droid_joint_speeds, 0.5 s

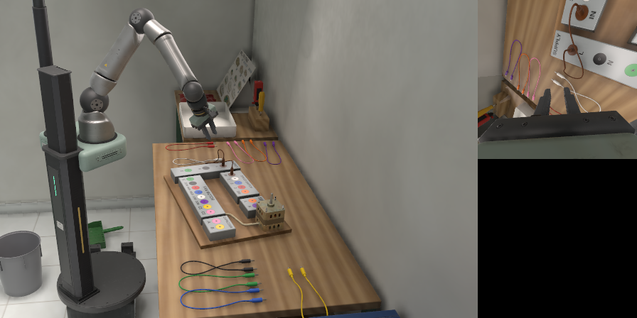R joints 26 28 -50 118 65 50 -20, 306 -412 1027, 43 -6 -90, -89 12 -44, 26. Torso joints 580. Base. Camera -1088 -1636 1805, 72 55 -43, 63 -78 5

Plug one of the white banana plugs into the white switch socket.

[-0.07, 0.11, 0.03, 0.13, 0.37, -0.03, 1.07, 0.77, 0.000, 0.000, 0.000, 0.000]
